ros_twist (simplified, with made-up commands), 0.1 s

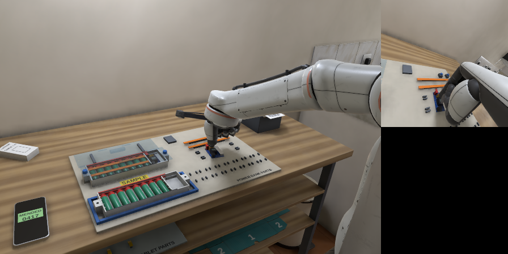R 615 80 864, 26 -6 -96, 88 -40 26, 0, tips 30 63 114, 24 68 177, 9 62 105, -14 57 94, -32 55 85. Base. Camera -213 385 1360, 86 -23 -45, -24 -97 4

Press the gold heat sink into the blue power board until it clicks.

twist: {linear: {x: 0.000, y: -0.001, z: -0.021}, angular: {x: 0.00, y: 0.00, z: 0.00}}
gripper: {position: 0.000}
thumb: {thumb_x: 0.000, thumb_y: 0.000, thumb_z: 0.000}
index: {index_x: 0.000, index_y: 0.000, index_z: 0.000}
middle: {middle_x: 0.000, middle_y: 0.000, middle_z: 0.000}
ring: {ring_x: 0.000, ring_y: 0.000, ring_z: 0.000}
little: {little_x: 0.000, little_y: 0.000, little_z: 0.000}
cmd_vel: {linear: {x: 0.000, y: 0.000}, angular: {z: 0.00}}
